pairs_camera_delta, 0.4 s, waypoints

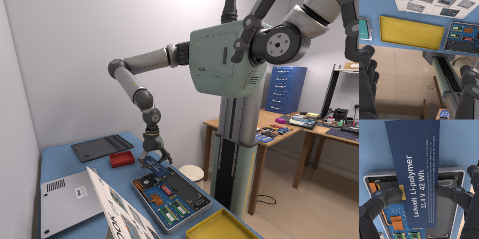R -117 208 759, -1 95 30, 78 -18 60, 47, tips 0 -33 131, 23 78 145, 0 31 132, -23 79 145. L 151 -98 237, -3 96 29, -64 -24 73, 126, tips 0 76 145, 23 -74 147, 0 -74 147, -23 -74 147. Base. Camera 482, 3 -96 -28

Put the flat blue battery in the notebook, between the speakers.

R: position x=+104 y=+39 z=-57 rotation rx=+0.1 ry=+0.8 rz=+0.1 grip=-15 thumb thumb_x=+0 thumb_y=+20 thumb_z=-9 index index_x=+0 index_y=+0 index_z=+0 middle middle_x=+0 middle_y=-30 middle_z=-15 ring ring_x=+0 ring_y=+0 ring_z=+0 | L: position x=+1 y=+1 z=-1 | base forward=+0 left=+0 turn_left=+0.0
